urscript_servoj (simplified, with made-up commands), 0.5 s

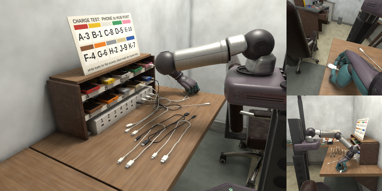R joints -13 101 -76 83 57 83 141, 358 -306 -3, -12 -39 -91, -95 30 0, 4, tips 19 33 106, 18 59 108, 6 44 64, -10 43 57, -22 41 52. Torso joints 743. Base. Camera 111 922 479, 40 -84 -37, -91 -41 -5
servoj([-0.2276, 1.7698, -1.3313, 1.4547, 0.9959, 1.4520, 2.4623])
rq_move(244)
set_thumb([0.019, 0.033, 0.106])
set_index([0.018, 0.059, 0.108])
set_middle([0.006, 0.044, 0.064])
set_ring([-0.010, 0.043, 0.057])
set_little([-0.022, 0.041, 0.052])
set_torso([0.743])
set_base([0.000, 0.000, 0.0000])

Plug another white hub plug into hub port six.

servoj([-0.3292, 1.6782, -1.4138, 1.6575, 0.9323, 1.4145, 2.2631])
rq_move(255)
set_thumb([0.017, 0.039, 0.103])
set_index([0.020, 0.050, 0.104])
set_middle([0.007, 0.045, 0.062])
set_ring([-0.010, 0.043, 0.056])
set_little([-0.022, 0.042, 0.051])
